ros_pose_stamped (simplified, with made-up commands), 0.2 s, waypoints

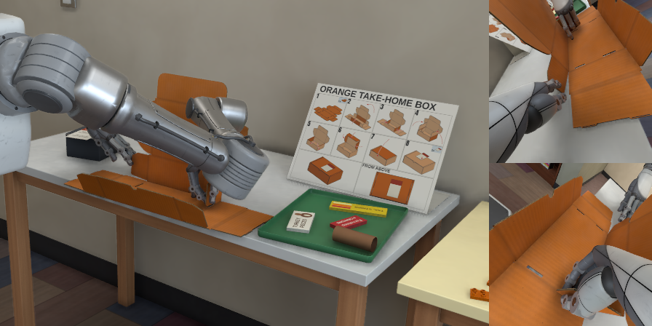R 635 -144 787, 4 -27 -96, -2 96 -27, 0, tips 17 41 133, 24 55 131, 6 57 129, -13 122 126. L 661 283 789, -6 13 -99, -39 91 14, 39, tips 30 -105 101, 29 -154 105, 4 -166 110, -19 -157 105. Base. Camera -625 -1091 1394, 79 53 -31, 57 -82 4
right_pose: {position: {x: 0.6352, y: -0.1444, z: 0.7866}, orientation: {x: -0.012, y: 0.991, z: -0.136, w: 0.018}}
right_gripper: {position: 0.0000}
right_thumb: {thumb_x: 0.0171, thumb_y: 0.0412, thumb_z: 0.1329}
right_index: {index_x: 0.0237, index_y: 0.0552, index_z: 0.1306}
right_middle: {middle_x: 0.0057, middle_y: 0.0570, middle_z: 0.1294}
right_ring: {ring_x: -0.0132, ring_y: 0.1223, ring_z: 0.1259}
left_pose: {position: {x: 0.6611, y: 0.2826, z: 0.7891}, orientation: {x: 0.201, y: -0.977, z: -0.067, w: 0.016}}
left_gripper: {position: 0.0392}
left_thumb: {thumb_x: 0.0305, thumb_y: -0.1047, thumb_z: 0.1010}
left_index: {index_x: 0.0294, index_y: -0.1542, index_z: 0.1052}
left_middle: {middle_x: 0.0044, middle_y: -0.1659, middle_z: 0.1100}
left_ring: {ring_x: -0.0190, ring_y: -0.1566, ring_z: 0.1054}
base: {forward: 0.0000, left: 0.0000, turn_left: 0.000}

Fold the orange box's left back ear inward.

right_pose: {position: {x: 0.6339, y: -0.1488, z: 0.7737}, orientation: {x: -0.013, y: 0.987, z: -0.161, w: 0.002}}
right_thumb: {thumb_x: 0.0209, thumb_y: 0.0607, thumb_z: 0.1243}
right_index: {index_x: 0.0232, index_y: 0.0519, index_z: 0.1292}
right_middle: {middle_x: 0.0057, middle_y: 0.0480, middle_z: 0.1253}
right_ring: {ring_x: -0.0092, ring_y: 0.1153, ring_z: 0.1309}
left_pose: {position: {x: 0.6803, y: 0.2683, z: 0.7888}, orientation: {x: 0.202, y: -0.977, z: -0.067, w: 0.013}}
left_gripper: {position: 0.0393}
left_thumb: {thumb_x: 0.0300, thumb_y: -0.1049, thumb_z: 0.1012}
left_index: {index_x: 0.0289, index_y: -0.1540, index_z: 0.1054}
left_middle: {middle_x: 0.0047, middle_y: -0.1650, middle_z: 0.1108}
base: {forward: 0.0001, left: 0.0000, turn_left: 0.000}
